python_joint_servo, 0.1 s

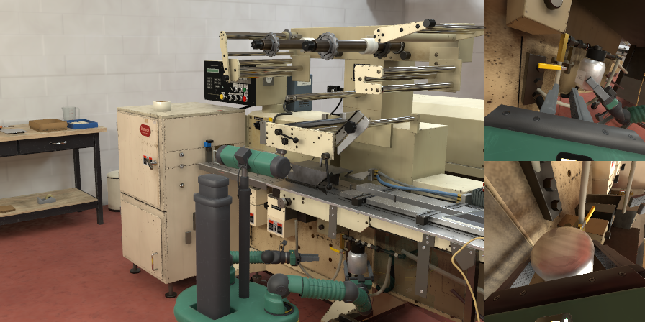R joints 39 94 51 68 -97 -73 19, 704 -125 509, 56 63 54, -75 66 0, 109. L joints 70 107 84 119 10 -8 62, 617 74 507, 74 -67 0, -67 -74 0, 24. Torso joints 97. Base. Camera -1600 -1817 1622, 65 73 -20, 75 -66 0
right.servo_j([0.677, 1.644, 0.892, 1.182, -1.696, -1.279, 0.324])
right.gripper.move(0.109)
left.servo_j([1.217, 1.875, 1.475, 2.076, 0.171, -0.144, 1.083])
left.gripper.move(0.024)
torso.move(0.097)
base.move(0.000, 0.000, 0.000)

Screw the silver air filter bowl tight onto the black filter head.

right.servo_j([0.689, 1.640, 0.899, 1.212, -1.680, -1.266, 0.280])
left.servo_j([1.217, 1.872, 1.475, 2.077, 0.173, -0.145, 1.084])
